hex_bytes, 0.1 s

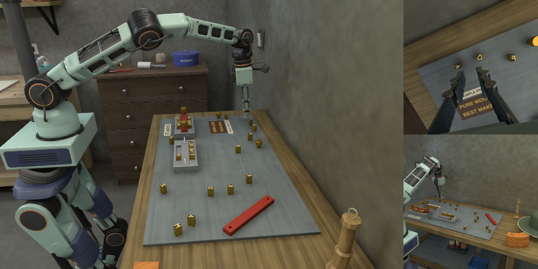R 164 435 1085, 11 99 -1, -6 -1 -100, 28. Base. Camera 517, -1 44 90, 100 3 0

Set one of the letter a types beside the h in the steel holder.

86279982B81E80F769CC2800800800
